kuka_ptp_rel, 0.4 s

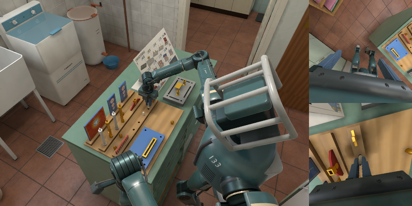R joints 100 95 -120 101 -95 71 -52, 326 -523 74, 0 0 -100, -86 51 0, 10. L joints 131 38 -102 103 -55 97 -116, 391 145 400, 0 0 -100, 0 -100 0, 110. Torso joints 437. Base. Camera 331 391 1108, -3 -66 -75, -100 5 -1

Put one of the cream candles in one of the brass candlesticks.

R: PTP_REL {A1 3.47, A2 13.01, A3 4.99, A4 4.22, A5 -2.40, A6 8.89, A7 -8.29}
R: GRIP(0.0)
L: PTP_REL {A1 0.05, A2 -0.08, A3 0.04, A4 -0.22, A5 0.07, A6 0.14, A7 -0.09}
SET_torso({t1 -1.1})
